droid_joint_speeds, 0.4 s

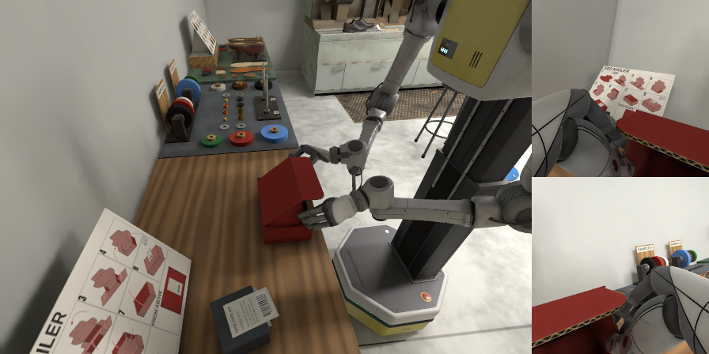R joints 4 13 -55 83 -72 -67 150, 546 -66 116, 78 25 -57, 52 -76 39, 10, tips 16 38 135, 26 69 138, 6 59 134, -11 54 131. L joints -8 13 -32 88 -82 -40 148, 554 160 117, 77 -29 -57, -56 -73 -39, 7, tips 16 -36 135, 24 -66 138, 7 -53 134, -12 -51 130. Torso joints 924. Base. Camera 718 653 715, -8 -75 -65, -99 13 -2

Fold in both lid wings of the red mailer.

[-0.10, 0.20, -0.01, 0.50, 0.40, 0.12, -0.69, 0.72, -0.004, -0.027, -0.001, -0.003, 0.024, -0.007, 0.000, 0.035, 0.004, 0.000, 0.037, 0.001, -0.08, 0.23, -0.11, 0.47, 0.84, 0.03, -1.00, 0.71, -0.005, 0.029, -0.004, 0.001, -0.029, -0.007, 0.000, -0.040, 0.003, 0.000, -0.045, 0.002, 0.001, 0.000, 0.000, 0.000]
